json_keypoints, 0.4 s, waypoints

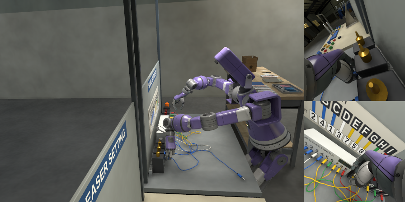R 461 -349 225, 0 0 -100, 98 -18 0, 27, tips 15 26 124, 23 68 126, 6 67 126, -10 40 66. L 607 111 61, 8 0 -100, 4 -100 1, 6, tips 13 -36 124, 27 -56 126, 6 -58 125, -10 -43 56. Base. Camera 744 1429 899, -4 -95 -32, -100 6 -5
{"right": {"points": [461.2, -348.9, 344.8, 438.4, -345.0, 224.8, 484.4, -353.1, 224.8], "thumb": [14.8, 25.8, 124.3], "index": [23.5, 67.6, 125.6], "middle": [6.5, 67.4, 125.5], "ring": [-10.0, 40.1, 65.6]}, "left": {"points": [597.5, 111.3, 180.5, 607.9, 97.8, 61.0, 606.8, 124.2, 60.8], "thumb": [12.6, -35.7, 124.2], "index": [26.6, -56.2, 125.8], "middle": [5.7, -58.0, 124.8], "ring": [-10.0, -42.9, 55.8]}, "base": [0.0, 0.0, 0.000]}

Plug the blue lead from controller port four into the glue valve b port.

{"right": {"points": [461.9, -349.2, 344.5, 438.8, -345.2, 224.4, 485.2, -353.5, 224.5], "thumb": [14.8, 25.9, 124.3], "index": [23.5, 67.8, 125.6], "middle": [6.5, 67.6, 125.6], "ring": [-10.0, 40.5, 65.0]}, "left": {"points": [595.6, 111.2, 188.3, 606.1, 96.5, 68.8, 605.2, 124.7, 68.6], "thumb": [12.6, -34.3, 124.3], "index": [26.4, -57.8, 125.9], "middle": [5.8, -59.3, 124.9], "ring": [-9.9, -42.1, 56.4]}, "base": [-0.3, 0.1, 0.000]}
